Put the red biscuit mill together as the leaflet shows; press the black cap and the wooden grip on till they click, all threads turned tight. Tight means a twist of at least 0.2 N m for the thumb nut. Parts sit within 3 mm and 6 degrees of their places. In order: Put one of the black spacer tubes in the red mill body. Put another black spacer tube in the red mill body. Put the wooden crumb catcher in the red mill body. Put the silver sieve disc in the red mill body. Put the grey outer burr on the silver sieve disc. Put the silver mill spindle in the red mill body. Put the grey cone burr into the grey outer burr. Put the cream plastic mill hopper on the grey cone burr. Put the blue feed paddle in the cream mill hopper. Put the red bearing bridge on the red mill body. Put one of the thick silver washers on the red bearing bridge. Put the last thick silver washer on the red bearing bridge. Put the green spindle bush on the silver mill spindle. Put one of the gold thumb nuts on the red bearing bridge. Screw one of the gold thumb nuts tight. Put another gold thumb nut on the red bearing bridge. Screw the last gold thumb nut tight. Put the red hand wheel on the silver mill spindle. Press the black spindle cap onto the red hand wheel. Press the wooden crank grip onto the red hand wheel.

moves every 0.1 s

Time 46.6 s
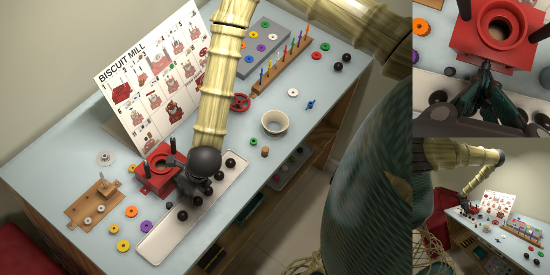C556 R493812414477595519563500577000e540672482

hold
R500496499
R501490497
R501483497
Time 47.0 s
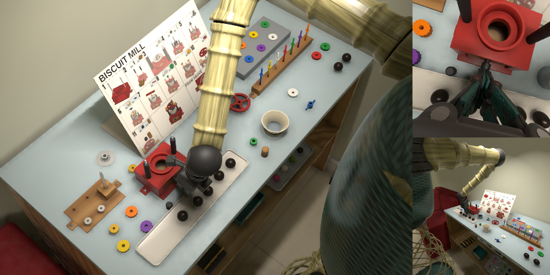C556 R494811414477595519563500577000e541670482

R502479497
R502482499501496499500
R502490502501491498500
R502496502502486497500
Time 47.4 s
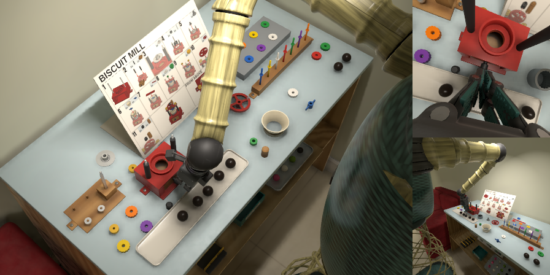C556 R494802414476595518558499581004e542663482

R502499502502484496500
R502500501502483496500
R502501501502482496500
R502502502501482496500
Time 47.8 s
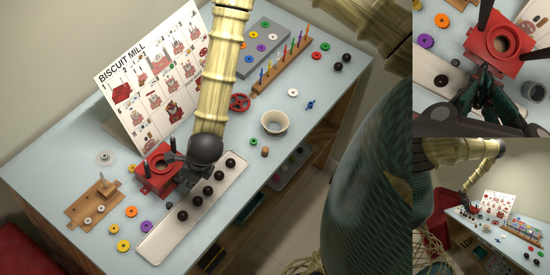C556 R495802415477596515536494593004e542657480

R502501502501483496500
R502501503502483496500e495488490
R502502502502483496500
R502502502502483496500
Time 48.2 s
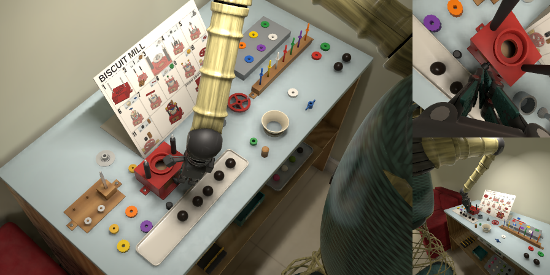C556 R495802417479597512513491599004e541651477

R502501502502482496500
R503502503502482496500
R502501503502483496500
R502502502502483496500
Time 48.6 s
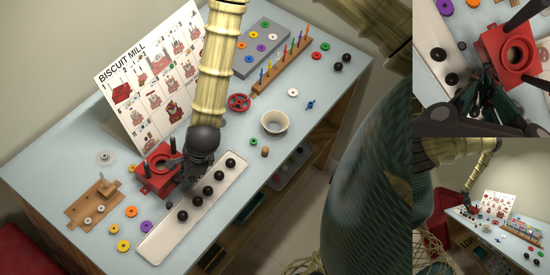C556 R496803419482598509483488598004e539646473

R502502502501483496500e491490483
R503502502502483496500
R503501502502483496500
R503501502502482496500
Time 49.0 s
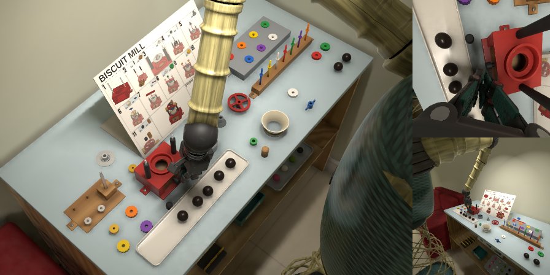C556 R496803420485599507457487590004e536640466

R503502503502482496500
R503503503502483496500
R503502502502483496500
R503502502502483496500
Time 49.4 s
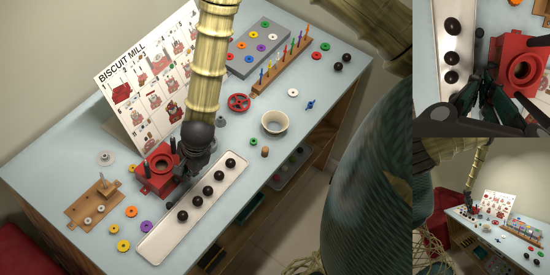C556 R497804422489599506434488575004e533636458

R504502502502484496500
R503501501501490497500e492501487
hold
hold
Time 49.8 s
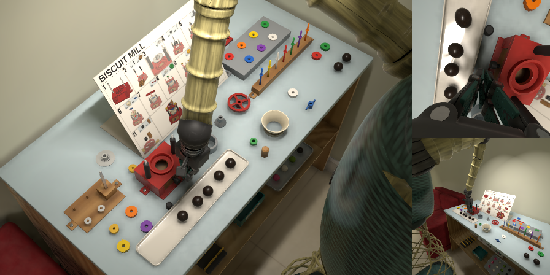C556 R497804423492600506423490563004e531633452

hold
hold
hold
hold
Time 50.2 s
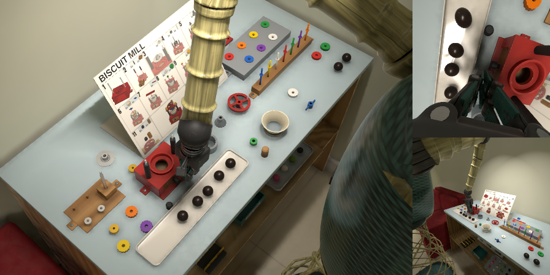C556 R497804423492600506423490564004e531633452

R503510500501499500500
R504518502
R503521502
R502518501500500501500
